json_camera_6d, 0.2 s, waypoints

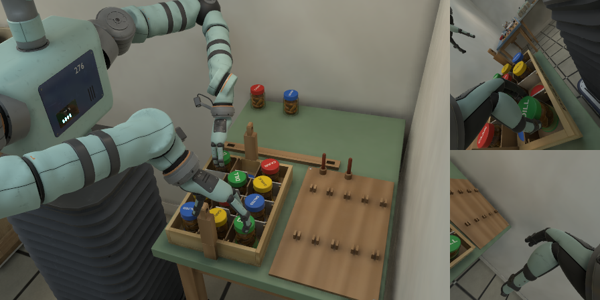R -8 123 742, 9 78 62, 93 16 -34, 81, tips 13 -10 103, 18 89 104, 3 90 105. L -13 21 1141, 10 78 62, 11 -63 77, 45, tips 13 -9 105, 18 -66 106, 3 -67 106. Base. Camera 1624, -9 -78 -62
{"right": {"position": [-0.008, 0.123, 0.742], "rotation": [0.364, -0.605, 0.708, 0.927, 0.165, -0.336], "gripper": 0.081, "thumb": [0.013, -0.010, 0.103], "index": [0.018, 0.089, 0.104], "middle": [0.003, 0.090, 0.105]}, "left": {"position": [-0.013, 0.021, 1.141], "rotation": [-0.990, 0.008, 0.143, 0.106, -0.628, 0.771], "gripper": 0.045, "thumb": [0.013, -0.009, 0.105], "index": [0.018, -0.066, 0.106], "middle": [0.003, -0.067, 0.106]}, "base": [0.000, 0.000, 0.000]}

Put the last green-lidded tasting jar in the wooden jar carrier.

{"right": {"position": [-0.007, 0.123, 0.742], "rotation": [0.364, -0.606, 0.708, 0.927, 0.165, -0.336], "gripper": 0.081, "thumb": [0.013, -0.010, 0.103], "index": [0.018, 0.089, 0.104], "middle": [0.003, 0.090, 0.105]}, "left": {"position": [-0.012, 0.022, 1.141], "rotation": [-0.990, 0.007, 0.142, 0.106, -0.629, 0.771], "gripper": 0.048, "thumb": [0.013, -0.009, 0.105], "index": [0.017, -0.067, 0.106], "middle": [0.003, -0.070, 0.106]}, "base": [0.000, 0.000, 0.000]}
